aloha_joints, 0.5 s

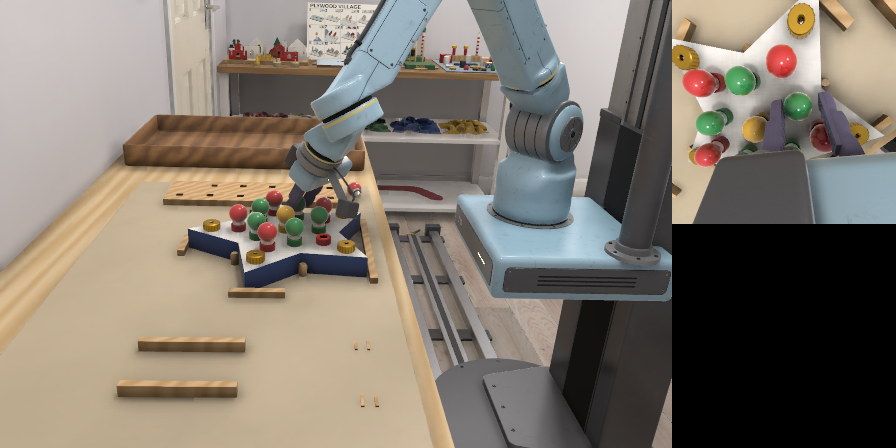R joints -36 33 0 110 -61 46 102, 524 223 837, 39 -31 -87, -62 -79 0, 34. Torso joints 408. Base. Camera 493 1129 1181, -4 -92 -38, -100 3 3
[-0.635, 0.578, -0.008, 1.913, -1.061, 0.801, 1.772, 0.47, 0.408, 0.000, 0.000, 0.000]

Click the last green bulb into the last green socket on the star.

[-0.630, 0.566, -0.002, 1.902, -1.049, 0.816, 1.748, 0.46, 0.408, 0.000, 0.000, 0.000]
